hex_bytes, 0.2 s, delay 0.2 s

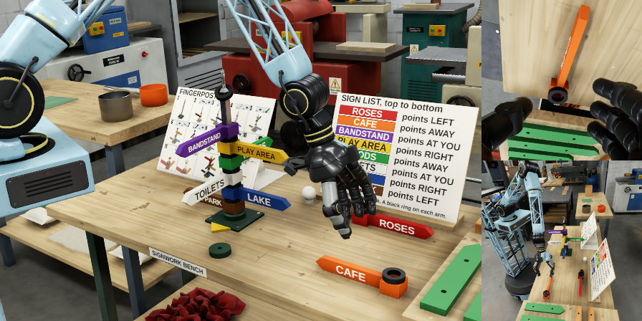R 195 553 1072, 31 94 -15, 45 -1 89, 70, tips 0 -48 176, 30 45 178, 0 46 178, -30 46 178. Base. Camera 711, -3 36 93, 100 7 0

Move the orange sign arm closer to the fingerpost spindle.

77381AA0083E7F48BA89A800800800800800800800800800800800800800800800
